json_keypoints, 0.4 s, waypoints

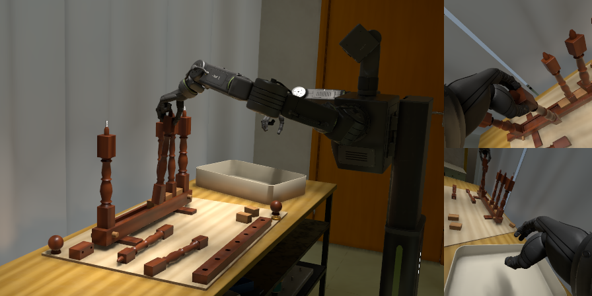R 494 -358 274, -1 40 -92, 77 59 25, 45, tips 13 11 105, 20 68 106, 5 68 106, -8 34 56, -18 33 50. L 619 307 381, 17 -3 -99, -99 -4 -16, 26, tips 12 -18 105, 20 -56 106, 5 -57 105, -9 -36 47, -18 -35 42. Base. Camera -299 1967 658, 39 -90 -19, -91 -41 4
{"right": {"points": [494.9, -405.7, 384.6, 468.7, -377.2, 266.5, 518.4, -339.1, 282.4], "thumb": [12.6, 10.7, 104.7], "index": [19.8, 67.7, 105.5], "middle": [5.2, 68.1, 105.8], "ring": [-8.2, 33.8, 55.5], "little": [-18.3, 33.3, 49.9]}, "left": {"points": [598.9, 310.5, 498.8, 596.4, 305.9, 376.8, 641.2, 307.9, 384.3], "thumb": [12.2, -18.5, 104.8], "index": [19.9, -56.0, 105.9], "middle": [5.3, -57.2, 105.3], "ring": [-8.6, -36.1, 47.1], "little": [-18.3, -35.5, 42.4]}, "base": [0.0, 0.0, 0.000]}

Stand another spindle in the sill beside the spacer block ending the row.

{"right": {"points": [494.9, -405.7, 384.6, 468.5, -377.1, 266.6, 518.3, -338.9, 282.5], "thumb": [12.6, 10.8, 104.7], "index": [19.8, 67.9, 105.5], "middle": [5.2, 68.2, 105.8], "ring": [-8.2, 33.9, 54.9], "little": [-18.1, 33.3, 50.0]}, "left": {"points": [640.6, 294.3, 494.6, 647.0, 289.6, 373.9, 677.0, 291.0, 379.3], "thumb": [13.1, -32.3, 101.9], "index": [18.8, -48.2, 103.8], "middle": [5.2, -51.5, 103.6], "ring": [-8.9, -35.5, 47.1], "little": [-18.0, -35.5, 42.3]}}
